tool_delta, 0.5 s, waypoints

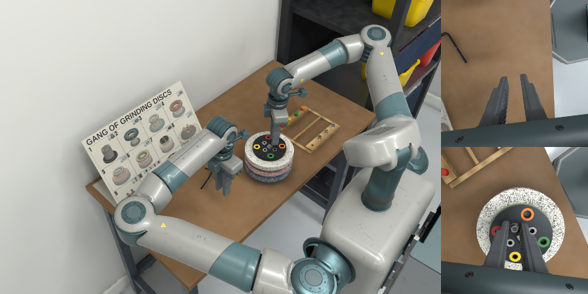R 169 1143 1097, 0 100 0, 11 0 -99, 19. L -14 1129 867, 0 100 0, 72 0 -70, 22. Base. Camera 1275, -1 73 68, 100 2 0

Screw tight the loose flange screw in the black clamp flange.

R500500500500500358500 L500500500 B500500500
